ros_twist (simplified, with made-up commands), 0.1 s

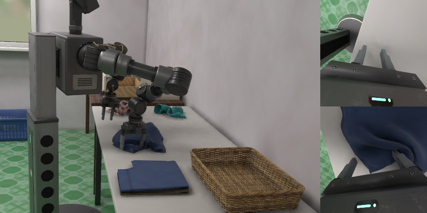R 267 -249 21, -5 9 -100, 100 9 -4, 103. L 298 186 38, -12 2 -99, 99 -4 -12, 41. Base. Camera -468 -1824 666, 47 85 -24, 88 -47 6

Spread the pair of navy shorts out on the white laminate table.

right_twist: {linear: {x: 0.066, y: 0.074, z: 0.008}, angular: {x: -0.09, y: 0.08, z: -0.53}}
right_gripper: {position: 0.100}
left_twist: {linear: {x: 0.035, y: -0.032, z: 0.010}, angular: {x: 0.06, y: -0.13, z: -0.49}}
left_gripper: {position: 0.041}
cmd_vel: {linear: {x: 0.000, y: 0.000}, angular: {z: 0.00}}
